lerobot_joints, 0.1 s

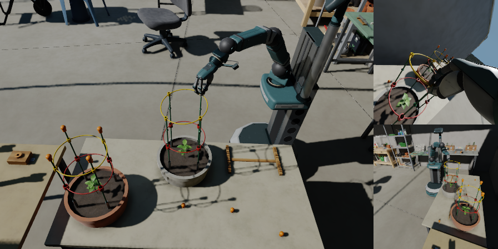R joints -38 30 56 43 7, 609 455 1138, 15 21 -97, 82 52 24, 6, tips 15 36 125, 24 55 125, 6 58 126. Torso joints 485. Base. Camera 721 1425 1911, -3 -70 -71, -100 3 2
{"j1.pos": -38.1, "j2.pos": 29.6, "j3.pos": 55.8, "j4.pos": 43.4, "j5.pos": 7.3, "grip.pos": 6, "thumb_x.pos": 15.3, "thumb_y.pos": 36.0, "thumb_z.pos": 124.7, "index_x.pos": 24.2, "index_y.pos": 55.2, "index_z.pos": 125.4, "middle_x.pos": 5.9, "middle_y.pos": 58.1, "middle_z.pos": 125.7, "t1.pos": 485.1, "forward.pos": 0.0, "left.pos": 0.0, "turn_left.pos": 0.0}

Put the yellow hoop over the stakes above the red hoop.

{"j1.pos": -38.1, "j2.pos": 29.3, "j3.pos": 57.4, "j4.pos": 41.9, "j5.pos": 7.4, "grip.pos": 0, "thumb_x.pos": 15.9, "thumb_y.pos": 45.3, "thumb_z.pos": 122.1, "index_x.pos": 22.8, "index_y.pos": 50.6, "index_z.pos": 123.8, "middle_x.pos": 5.6, "middle_y.pos": 49.0, "middle_z.pos": 120.9, "t1.pos": 485.1, "forward.pos": 0.0, "left.pos": 0.0, "turn_left.pos": 0.0}
